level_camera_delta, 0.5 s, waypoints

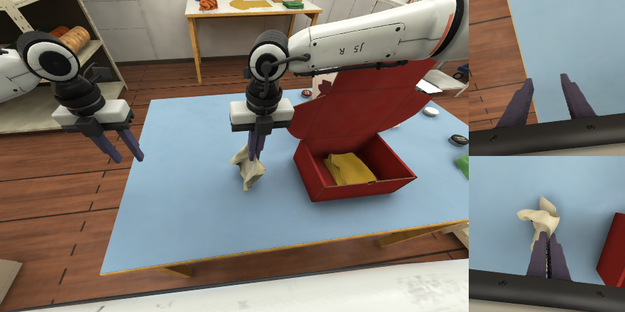R 55 376 300, -1 100 0, 99 1 12, 3. L -295 375 293, 0 100 0, 100 0 10, 50. Base. Head -6 52. Camera 487, 0 78 62, 100 0 0

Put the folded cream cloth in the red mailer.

R702495501499499499498 L500500500500500500500 B500500500
